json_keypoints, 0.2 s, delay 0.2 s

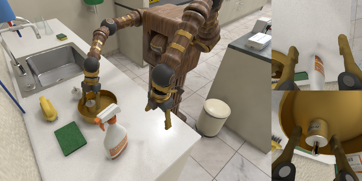R 645 46 44, 32 18 -93, -49 87 0, 72. L 484 363 132, 0 0 -100, 0 100 0, 100. Camera 784 621 636, -44 -59 -68, -79 61 -2
{"right": {"points": [606.0, 24.0, 154.9, 667.2, 5.9, 43.5, 622.7, 86.0, 43.7]}, "left": {"points": [484.5, 363.6, 251.6, 484.2, 423.2, 131.4, 484.3, 303.2, 131.8]}}

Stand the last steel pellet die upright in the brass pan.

{"right": {"points": [601.8, 22.0, 188.7, 662.9, 3.8, 77.2, 618.4, 83.8, 77.3]}, "left": {"points": [484.3, 363.4, 251.7, 484.2, 423.2, 131.6, 484.3, 303.2, 131.9]}}
